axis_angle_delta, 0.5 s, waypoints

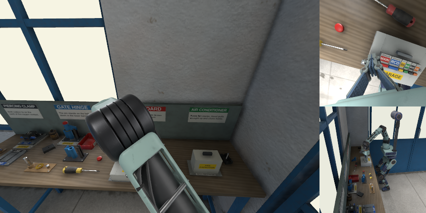R 453 368 955, 0 0 -100, 50 -87 1, 0. Base. Camera 11 133 1504, 89 -2 -46, -2 -100 0

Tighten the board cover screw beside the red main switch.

position: 0.0 -0.1 0.0; rotation: 0.00 0.01 1.00 67.9
base: 0.0 0.0 0.0
